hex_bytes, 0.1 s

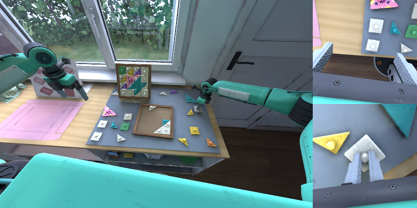R 313 597 486, 0 100 0, 60 0 80, 13. L -414 374 377, 0 100 -1, 99 0 -15, 110. Base. Head 9 49. Camera 1403, 0 75 66, 100 0 0

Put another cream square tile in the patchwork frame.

865791789800800800ED4800800800800800800000800800800800800
